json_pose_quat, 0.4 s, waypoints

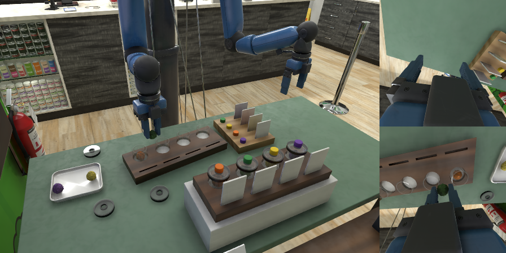R 365 -310 971, 0 -1 -100, -6 -100 1, 29. L 455 296 1012, 0 0 -100, 0 -100 0, 94. Base. Camera 1001 -597 1466, -68 47 -56, 56 83 1
{"right": {"position": [0.365, -0.310, 0.971], "rotation": [0.004, 1.000, -0.030, 0.000], "gripper": 0.029}, "left": {"position": [0.455, 0.296, 1.012], "rotation": [0.000, -1.000, 0.000, 0.000], "gripper": 0.094}, "base": [0.000, 0.000, 0.000]}

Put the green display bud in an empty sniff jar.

{"right": {"position": [0.370, -0.276, 0.943], "rotation": [0.000, 1.000, -0.030, 0.001], "gripper": 0.023}}
